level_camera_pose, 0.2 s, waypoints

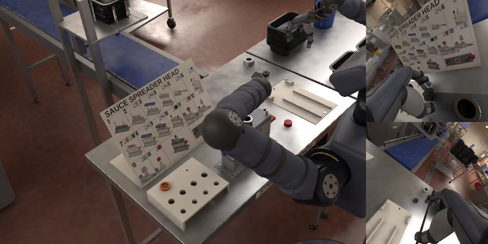R 380 825 1375, 0 100 0, -67 0 74, 71, tips 15 4 125, 24 90 125, 6 90 126, -10 40 66, -21 39 60. L 61 907 981, 0 100 0, 96 0 -27, 36, tips 15 -21 124, 24 -72 125, 6 -72 126, -10 -40 66, -22 -39 59. Base. Camera 1070, -6 66 75, 100 9 0
R595706594500600500433500574071t500500500i500500500m500500500r500500500l500500500 L515727495500600500596500473036t500500500i500500500m500500500r500500500l500500500 B500500500

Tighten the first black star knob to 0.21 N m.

R595706594500600500432500574071r500500499 L515727495500600500596500471024t500496500i500506500m500506499 B500500501
